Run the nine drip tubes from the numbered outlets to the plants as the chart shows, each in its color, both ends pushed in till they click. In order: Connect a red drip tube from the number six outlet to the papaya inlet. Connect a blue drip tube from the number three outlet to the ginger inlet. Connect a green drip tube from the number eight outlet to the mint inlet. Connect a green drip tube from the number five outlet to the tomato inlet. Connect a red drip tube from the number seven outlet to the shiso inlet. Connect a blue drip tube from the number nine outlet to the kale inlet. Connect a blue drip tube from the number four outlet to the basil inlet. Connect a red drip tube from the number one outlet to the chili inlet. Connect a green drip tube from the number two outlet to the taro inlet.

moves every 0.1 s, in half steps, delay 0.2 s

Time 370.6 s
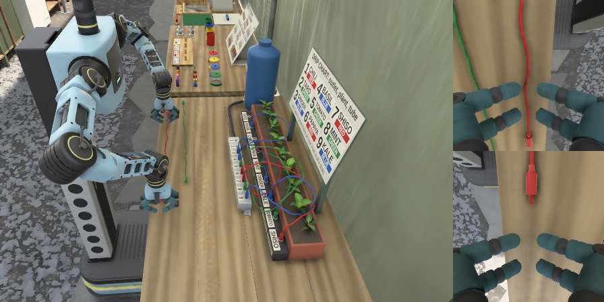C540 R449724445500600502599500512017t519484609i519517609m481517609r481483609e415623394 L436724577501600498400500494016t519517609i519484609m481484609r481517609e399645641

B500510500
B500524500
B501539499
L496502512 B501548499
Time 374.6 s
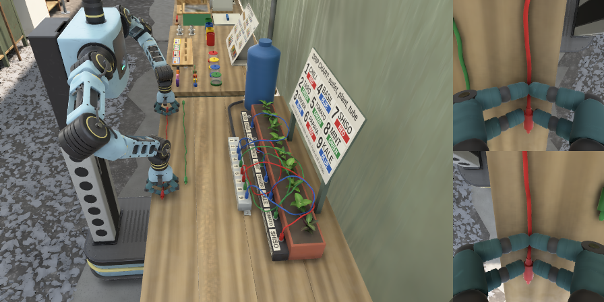C540 R447727471500600502599500511000t519494609i519508609m481512608r481488608e414625419 L434727601501600498400500490000t519507609i519493609m481489608r481512608e398648665

hold
hold
hold
R498480507503504501500 L499480498499496503500
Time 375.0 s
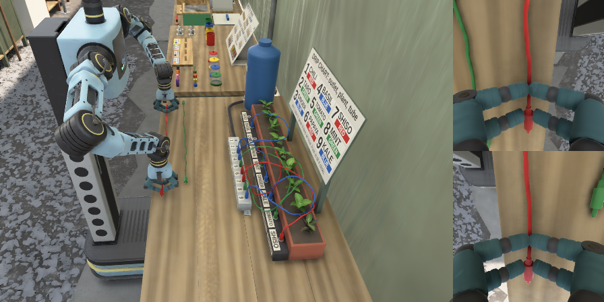C540 R447726471500600502599500511000t519494609i519508609m481512608r481488608e413624419 L434726601500600498400500490000t519507609i519493609m481489608r481512608e398647665

R501458513507506506500 L502458495498492505500
R504426522511510511500 L509428490495486510500
R509400531516514515500 L517402487493482515500
R518374542520520518500 L528378483490476519500
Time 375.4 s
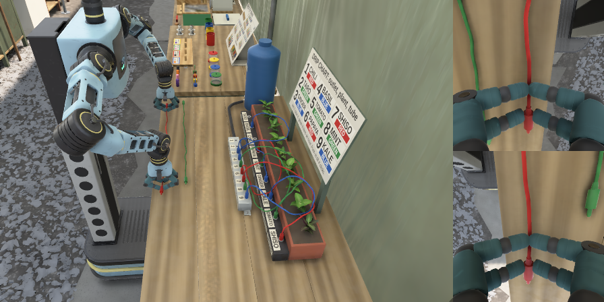C540 R447722472499600503600501509000t519494609i519508609m481512608r481488608e413623419 L434722600499600498401499488000t519507609i519493609m481489608r481512608e398646665

R528358551525524521500 L540362483489472521500
R540350560528526524500 L556354479487470522500
R550350564531526525500 L571352479485468523500
R562352568533528524500 L586356478484466519500e574496481
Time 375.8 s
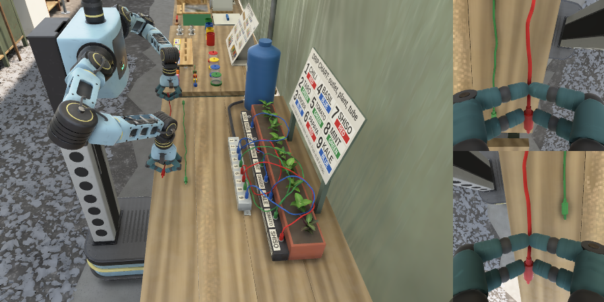C540 R451704478491599514600510499000t519494609i519508609m481512608r481489608e410618418 L439704598490599492404489476000t519507609i519493609m481489608r481512608e402643666

R570358572534528523500 L597360478481464518500
R580364575538528522500 L609366476480462514500
R587372578541528519500 L617372477478462510500
R597382581547528516500 L626380476476462505500
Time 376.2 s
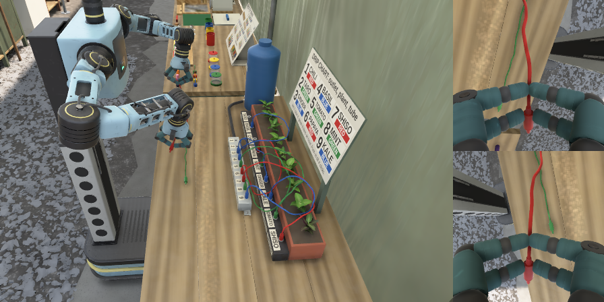C540 R461679490481592534596525486000t519494609i519507609m481512608r481489608e416619419 L454680594483596480412475458000t519507609i519493609m481489608r481512608e415642662

R604390583550528513500e577524529 L632390476472462500500
R611400584556528511500e574526532 L636398476470460494500
R616408587559530508500 L642406479469458490500
R623420588564532506500 L645418477466458485500
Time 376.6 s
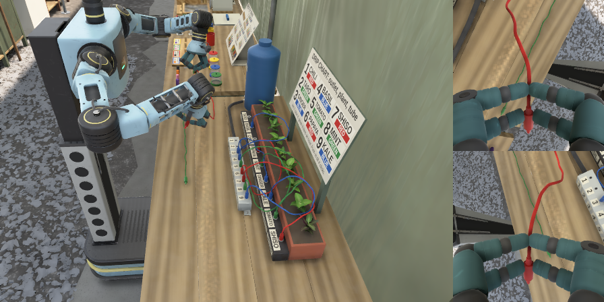C540 R477661503481579558591537480000t519494609i519507609m481512608r481489608e428623423 L474662590486592464423467446000t519507609i519493609m481489608r481512608e428641655

R630432590567534502500 L647428476465456481500
R634450588571536501500 L645442475465456475500
R638468587573538500500 L639456477465454468500
R640490586572544498500 L630474476465454460500
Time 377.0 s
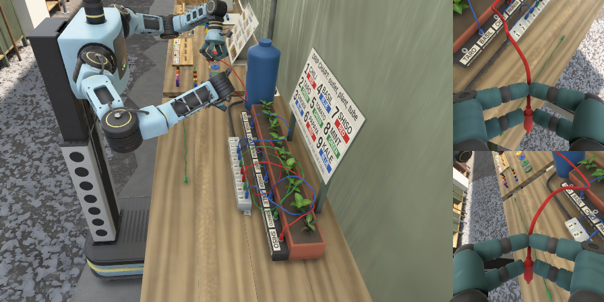C540 R497649517490555583586547480000t519495609i519507609m481512608r481489608e438629430 L497650586503585447433462436000t519507609i519493609m481489608r481512608e437639649

R640512586567550496500 L619492476465454453500
R634542584555558492500e531586572 L598514476468456444500
R627566580543564490500e521586573 L576536475472458438500
R610586570524570484500 L547554478476462432500
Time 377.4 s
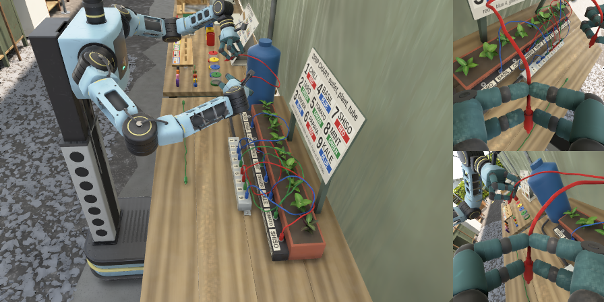C540 R518649530510522597582553479000t519495609i519507609m481512608r481489608e445641440 L517648582533571437441463428000t519507609i519493609m481489608r481512608e437643646

R589598560506574481500 L522564479481468432500
R567598547492574478500 L499568481486476435500e412574512
R546592536483568477500 L483566483489482442500
R530582527477562474500 L475562484491486448500
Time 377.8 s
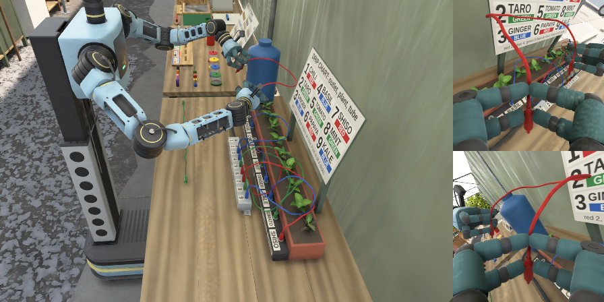C540 R534660540541511591576551460000t519495609i519507609m481512608r481489608e447649447 L524655579561550439444473422000t519507609i519494609m481489608r481512608e429652647

R519574523475558473500e537468518 L471560485493488453500
R513574517471558468500e542472531 L467560487494490455500
R509578512468560465500e536496550 L463564488494492455500
R505582509464562460500e524524570 L462566489494494455500
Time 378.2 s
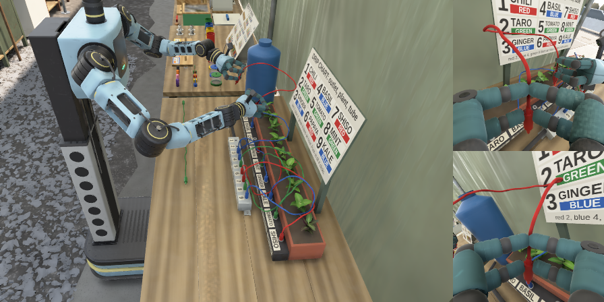C540 R540674545571512569563533429000t519495609i519507609m481512608r481489608e450649451 L521665576578526443445486418000t519507609i519494609m481489608r481512608e414664647

R502582510463560458500 L460568490494494457500
R497586510467550463500 L458574490497496463500
R493592511474538471500 L456582491498496471500
R493598509484524480500 L460588491
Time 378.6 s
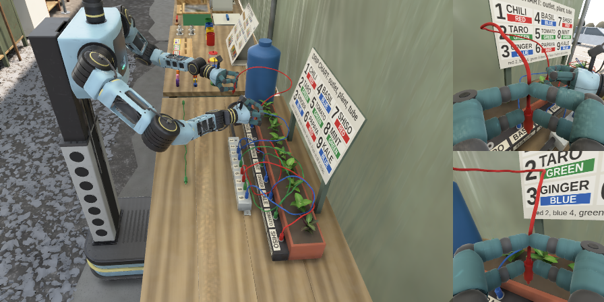C540 R542686545590505542542508410000t519495609i519507609m481512608r481489608e453654462 L516675575583507445445496416000t519507609i519494609m481489608r481512608e403671643

R492596507491514488500 L466590494
R493584505e491530561 L474580495
R493568503 L483564496499500498500
R494542500 L490540497
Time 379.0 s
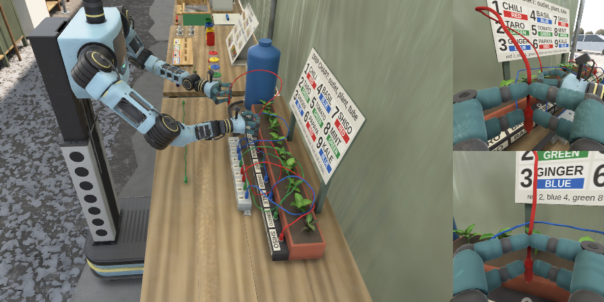C540 R542700546595500533533498405000t519495609i519507609m481512608r481489608e451662474 L511688574584500446446499416000t519507609i519494609m481489608r481512608e399673641

hold
hold
hold
hold
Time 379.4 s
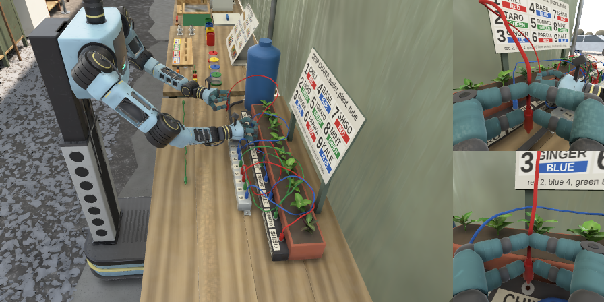C540 R541706546595500532532498405000t519495609i519507609m481512608r481489608e451663478 L510693574584499446446499416000t519507609i519494609m481489608r481512608e399674641

hold
hold
R499500498 L499498498
R499500496
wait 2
